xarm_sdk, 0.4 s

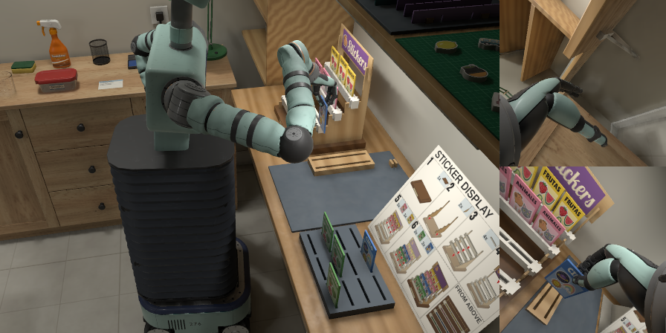R 454 -91 1088, 7 2 -100, 98 18 7, 1, tips 13 33 104, 17 47 106, 4 45 105. L 66 376 729, 47 33 -82, -67 -47 -57, 81, tips 13 10 103, 18 -89 104, 3 -90 105. Base. Camera 172 -1349 1844, 4 79 -62, 100 -5 -1
right.set_servo_cartesian([453.7, -91.1, 1087.7, 175.8, -0.3, 100.7])
right.set_gripper_position(5)
right.move_thumb(12.5, 32.8, 104.3)
right.move_index(17.3, 46.6, 105.9)
right.move_middle(3.9, 45.3, 105.3)
left.set_servo_cartesian([65.8, 376.0, 729.1, -145.2, -0.1, -54.7])
left.set_gripper_position(850)
left.move_thumb(12.7, 10.4, 103.3)
left.move_index(17.8, -89.1, 104.3)
left.move_middle(3.4, -89.5, 105.2)
base.move(0.0, 0.0, 0.0)

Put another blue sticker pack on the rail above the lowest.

right.set_servo_cartesian([450.3, 12.7, 1086.7, 175.7, -0.7, 100.9])
right.set_gripper_position(0)
right.move_thumb(11.7, 37.2, 102.8)
right.move_index(17.6, 44.9, 105.4)
right.move_middle(4.1, 42.9, 104.5)
left.set_servo_cartesian([65.8, 376.3, 728.9, -145.1, -0.1, -54.7])
